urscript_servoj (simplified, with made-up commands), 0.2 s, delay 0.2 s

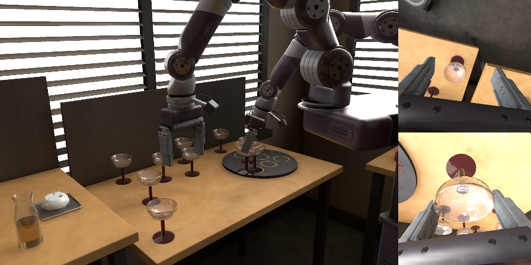R joints -52 53 22 72 8 13 -12, 392 245 195, 19 29 -94, -83 56 0, 88. L joints 84 27 19 101 0 34 -60, 98 576 305, 0 -1 -100, -41 91 -1, 94. Torso joints 846. Base. Camera -666 801 597, 91 -32 -28, -34 -94 -2
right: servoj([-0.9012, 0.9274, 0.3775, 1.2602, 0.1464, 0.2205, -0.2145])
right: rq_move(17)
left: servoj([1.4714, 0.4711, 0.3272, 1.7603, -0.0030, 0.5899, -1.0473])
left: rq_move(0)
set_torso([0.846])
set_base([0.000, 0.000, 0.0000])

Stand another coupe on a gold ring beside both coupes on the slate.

right: servoj([-0.6978, 0.6893, 0.4998, 1.3514, 0.4437, 0.2964, -0.7449])
right: rq_move(52)
left: servoj([1.4713, 0.4719, 0.3271, 1.7594, -0.0030, 0.5894, -1.0472])
